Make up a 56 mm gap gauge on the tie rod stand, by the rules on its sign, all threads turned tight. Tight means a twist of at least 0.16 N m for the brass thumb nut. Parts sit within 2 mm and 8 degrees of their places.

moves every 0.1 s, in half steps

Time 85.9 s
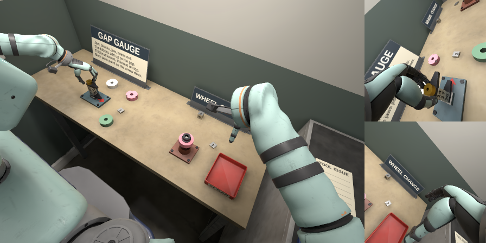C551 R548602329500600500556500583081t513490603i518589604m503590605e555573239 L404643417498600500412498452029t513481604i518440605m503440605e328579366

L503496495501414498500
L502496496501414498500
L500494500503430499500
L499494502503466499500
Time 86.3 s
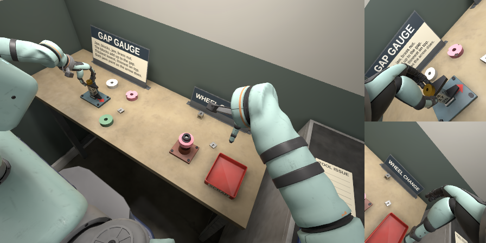C551 R548602329500600500556500583081t513490603i518589604m503590605e555573239 L405643417500600500450500413029t513481604i518440605m503440605e328577366

hold
hold
L499496497t500495500i500505500m500504500
hold
Li500505500m500504500
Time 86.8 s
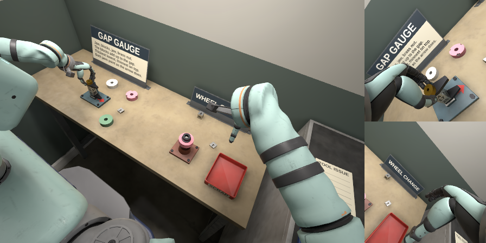C551 R548602329500600500556500583081t513490603i518589604m503590605e555573239 L405643417500600500451500413023t513478604i518443606m503443605e328577366

Lt499496500i499500500m500504500
Lt499496500m500504500
Lt500497499i500504499m501501500
Lt501489496i500511497m501503498
Lt502484495i500514496m501505498
Lt501485495
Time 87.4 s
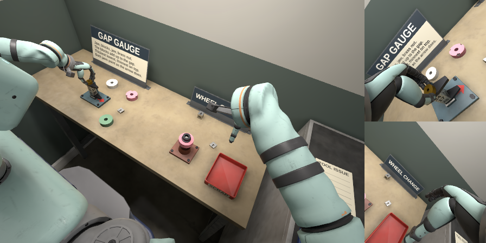C551 R548602329500600500556500583081t513490603i518589604m503590605e555573239 L405643417500600500451500413017t514475604i518445605m504445605e328578366

Lm500506498
L497498496500520500500
L497498496498556499500
L497498496498580499500t500485495i499513496
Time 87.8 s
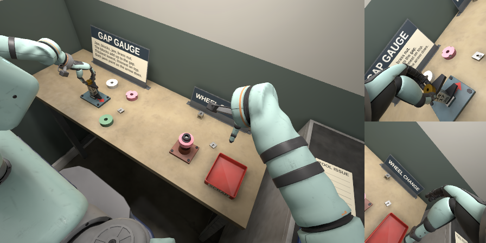C551 R548602329500600500556500583081t513490603i518589604m503590605e555573239 L405643417499600499429499430017t515474604i518444605m503445605e328576365

L496498498500588500500t499483494i499515495m501506498
L496496498502588501500t499480493i499518494m501507498
L500496496501564498500t498480492
L501496494499530497500i499519493
